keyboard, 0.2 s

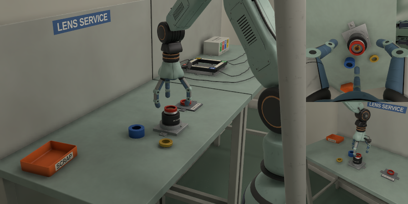R 55 475 1274, 0 100 1, 16 1 -99, 104, tips 0 -60 146, 52 30 146, -52 30 147. Base. Camera 590, -1 35 94, 100 2 0

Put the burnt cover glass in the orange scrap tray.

> f7 x26 thumb 0 15 0 index -11 -6 0 middle 10 -6 1
